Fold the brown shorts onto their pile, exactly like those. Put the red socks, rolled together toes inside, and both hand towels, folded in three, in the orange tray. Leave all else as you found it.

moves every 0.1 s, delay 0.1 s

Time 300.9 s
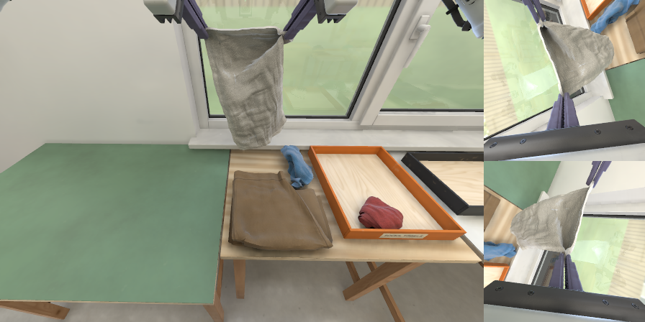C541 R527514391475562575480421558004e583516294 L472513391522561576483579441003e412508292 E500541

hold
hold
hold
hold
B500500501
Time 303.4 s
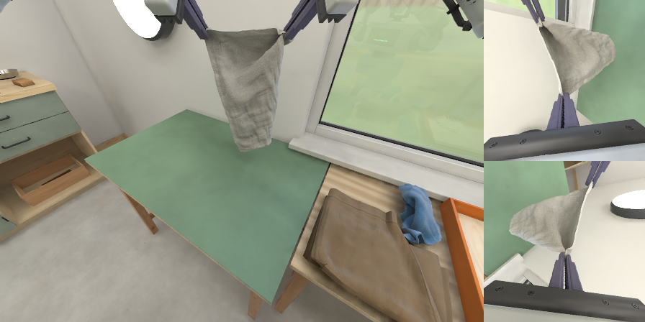C541 R527513391474562574480421558004e583516294 L472514391521561576483579441003e412508292 E500541

hold
hold
hold
hold
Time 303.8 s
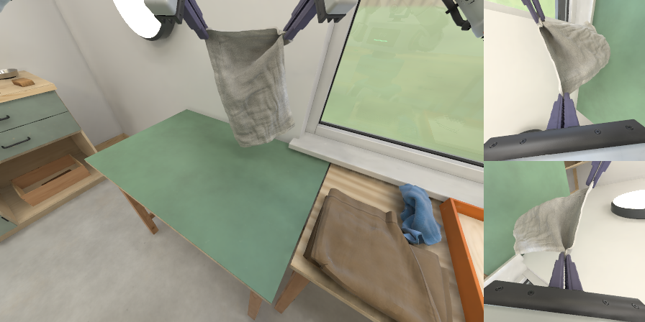C541 R527514391474562574480421559004e583516294 L472514391521561576483579441003e412508292 E500541

hold
hold
hold
hold
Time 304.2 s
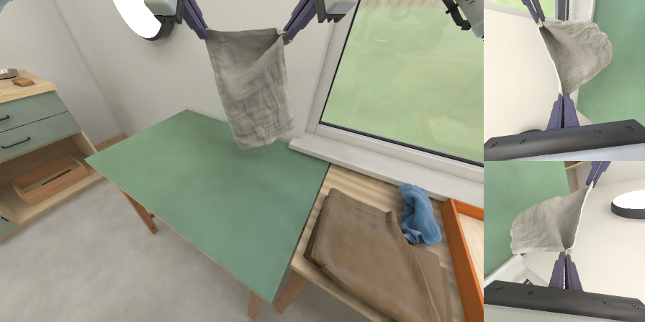C541 R526513391474562574480421558004e583516294 L472514391521561576483579441003e412508292 E500541

hold
hold
hold
hold
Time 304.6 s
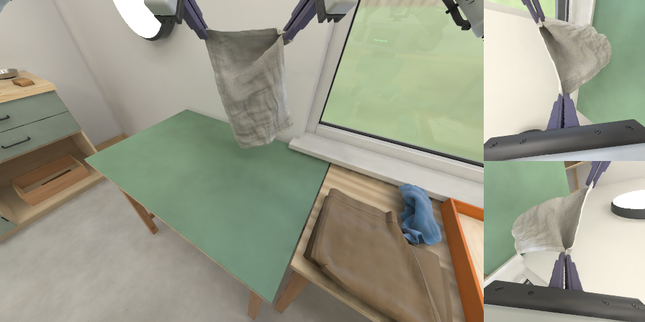C541 R526513391474562574480421558004e583516294 L472514391521561576483579441003e412508292 E500541

hold
hold
hold
hold
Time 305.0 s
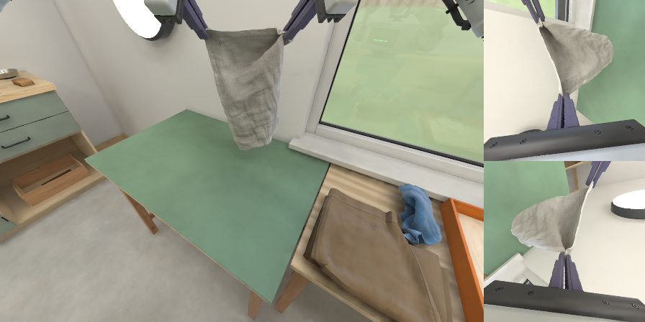C541 R527513391474562574480421558004e583516294 L472514391521561576483579441003e412508292 E500541

hold
hold
hold
hold
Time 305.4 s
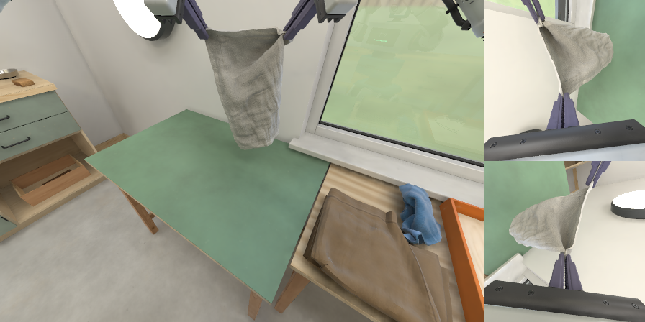C541 R527513391474562574480421558004e583516294 L472514391521561576483579441003e412508292 E500541

hold
hold
hold
R500503498500500502500 L501500499
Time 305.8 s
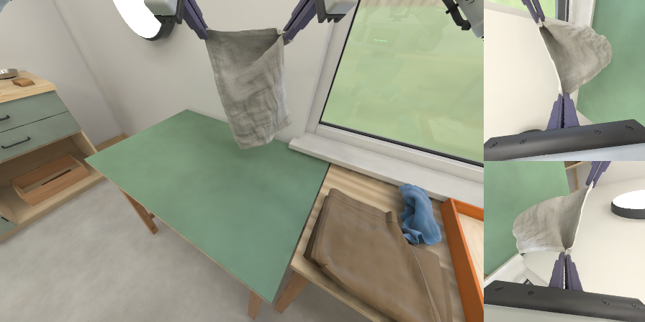C541 R527513391474562574480421558004e583516294 L472514391521561576483579441003e412508292 E500541

R501506497499501504500 L501499497
R502509495498502506500 L502499495
R501512493498503507500 L502498494
R501516492498504509500 L503498492
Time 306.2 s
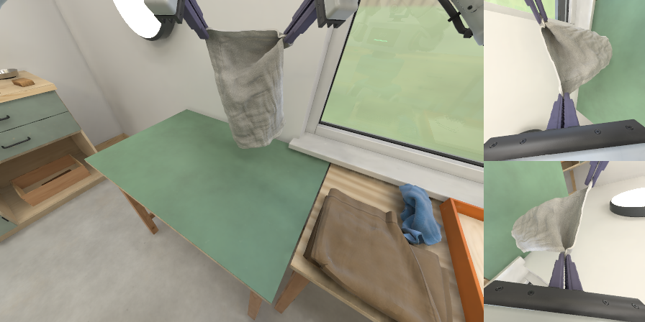C541 R527516390472561574485421560004e585518294 L473513390521561576483579441003e412508292 E500541

R500518491497504511500 L503498491
R498519491496504512500 L503498491499499500500
R497520491496505512500 L503498491
R496521491497505512500 L504498491
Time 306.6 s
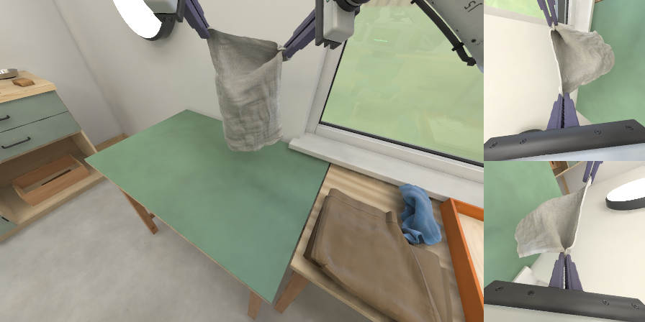C541 R527523386467560573501423564004e592525292 L474513387521562576484579441003e411507291 E500541

R494521491497505513500 L504498491
R493522491497505513500 L503498491500500499500
R493522490497505512500 L503498491
R493521490497505512500 L503498491
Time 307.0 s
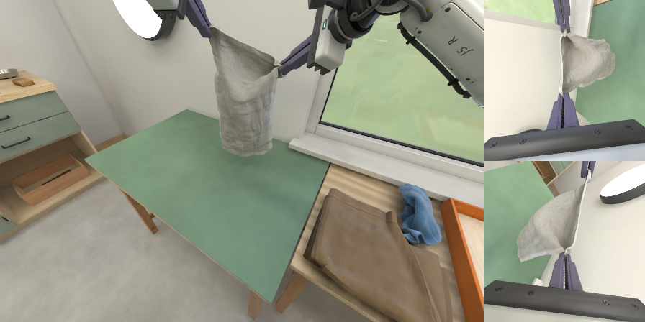C541 R524533382462556573521428566004e598534290 L476512382521562576484579441003e410506290 E500541

R492521490497504512500 L504498491
R490520490496504512500 L504498491
R489519490496505512500 L503498491
R487519490497505512500 L503497491
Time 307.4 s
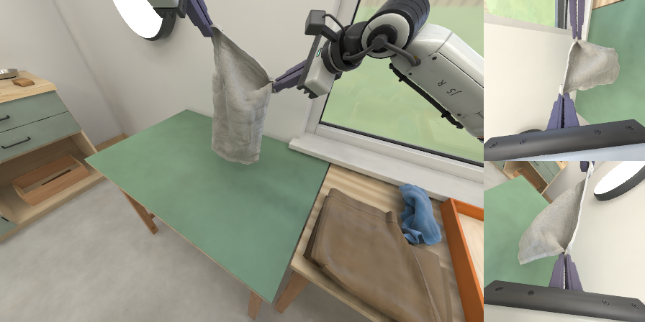C541 R520542377457552574538436567004e602542288 L477511378521562576484579441003e409505290 E500541

R486518491497505512500 L503497490
R485517491496505512500 L504498491
R484515491496505512500 L503498491
R485513491497505512500 L503498491
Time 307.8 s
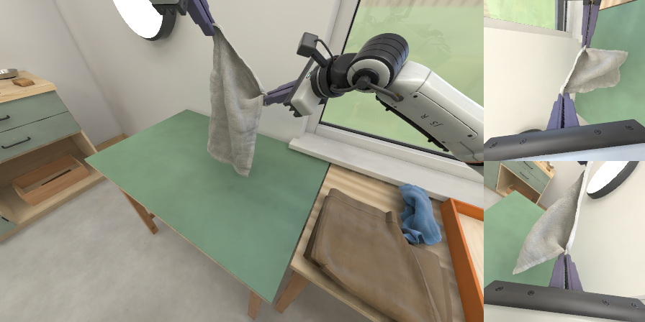C541 R513551373453547575555450566004e603552286 L479510374521562576484579441003e408504289 E500541

R485512491497505512500 L503497491
R485511491497505512500 L503497491
R486510491497505511500 L503497491
R488508492497504510500 L503497492
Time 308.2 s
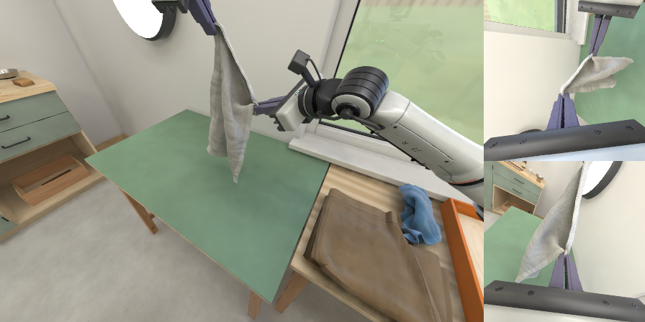C541 R506555369450541576568464564004e601559286 L481510370521562576484579440003e408503288 E500541

R490507494497504508500 L503497493
R492506496497503506500 L502498494
R495504497498502505500 L501498496
R498503498
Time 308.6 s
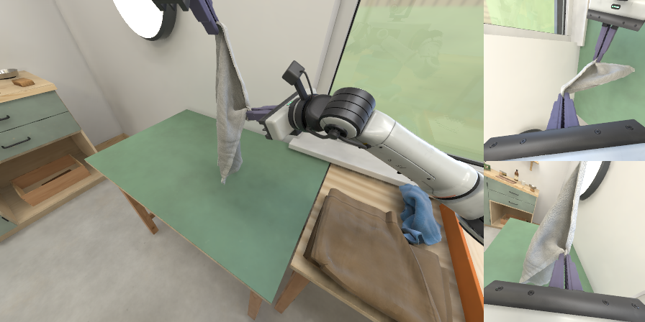C541 R502557366449538577574473562004e599563286 L482509367521562576484579440003e408503288 E500541

R500502499499501500500
hold
hold
R501503501
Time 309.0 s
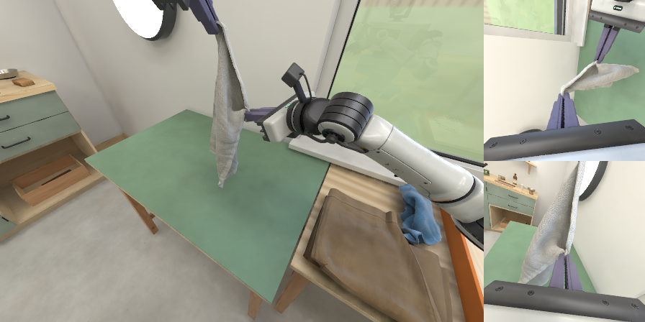C541 R501557365449536578575475561004e598564285 L482509367521562576484579440003e408503287 E500541

hold
L500499499
hold
hold
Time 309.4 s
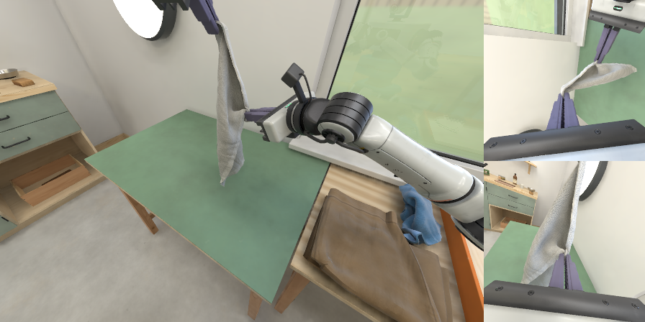C541 R501557365449536578575475561004e598564285 L482509367521562576484579440003e408503287 E500541

hold
hold
hold
hold
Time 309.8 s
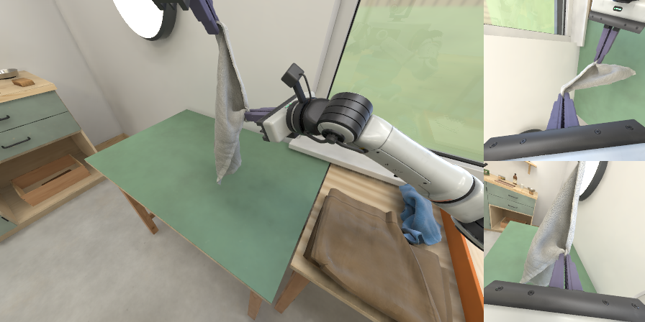C541 R501557365449536578575475561004e598564285 L482509367521562576484579440003e408503287 E500541

hold
hold
hold
hold
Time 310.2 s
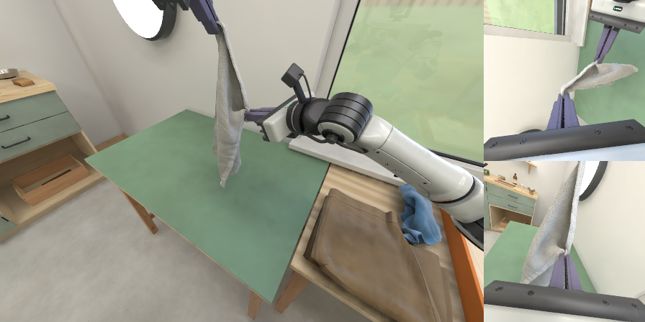C541 R501557365449536578575475561004e598564285 L482509367521562576484579440003e408503287 E500541

hold
hold
hold
hold
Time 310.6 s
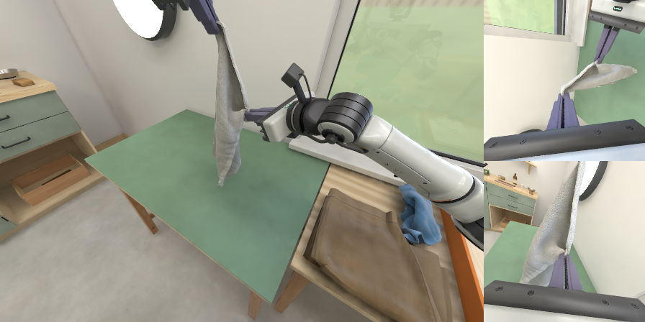C541 R501557365449536578575475561004e598564285 L482509367521562576484579440003e408503287 E500541

hold
hold
hold
hold
